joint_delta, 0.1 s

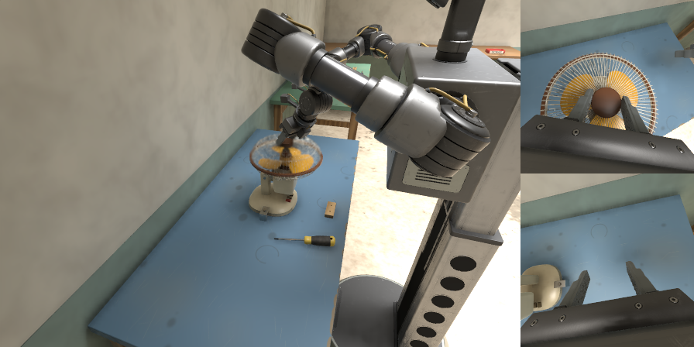R joints 108 65 -122 124 -50 -28 -44, 521 -384 214, 54 5 -84, 9 -100 -1, 66. L joints 114 -5 -108 122 -63 -27 5, 458 -64 283, 51 -31 -80, -52 -85 0, 50. Torso joints 745. Base. Camera 206 800 728, 32 -77 -55, -93 -36 -3

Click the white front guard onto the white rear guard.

R499501500501501499499500 L503500502502499503502518 B500500500
